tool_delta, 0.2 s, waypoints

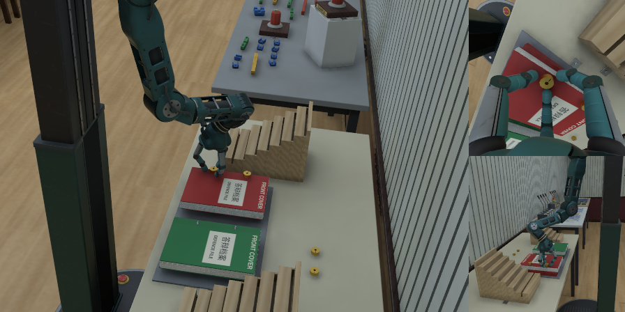R -3 1084 1489, 0 100 0, 100 0 -5, 36, tips 0 -26 153, 23 13 152, -23 13 152. Base. Camera 1900, 3 57 82, 100 -6 0

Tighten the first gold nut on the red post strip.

R500500500500500500482t500509500i492496501m508496500 B500500500
